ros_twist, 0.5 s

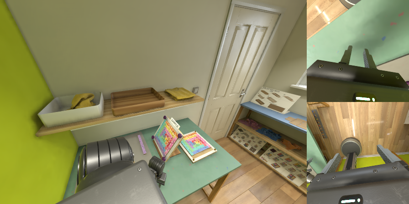R 458 -280 454, 0 0 -100, 0 -100 0, 110. L 275 363 68, 1 0 -100, -64 76 0, 35. Base. Head 61 28. Camera 95 79 848, 43 77 -47, 87 -49 0

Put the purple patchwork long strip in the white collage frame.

right_twist: {linear: {x: 0.000, y: 0.000, z: 0.000}, angular: {x: 0.00, y: 0.00, z: 0.00}}
right_gripper: {position: 0.110}
left_twist: {linear: {x: 0.018, y: 0.213, z: 0.000}, angular: {x: -0.01, y: 0.00, z: 0.43}}
left_gripper: {position: 0.035}
cmd_vel: {linear: {x: 0.000, y: 0.000}, angular: {z: 0.000}}
head: {pan: 0.00, tilt: 0.00}
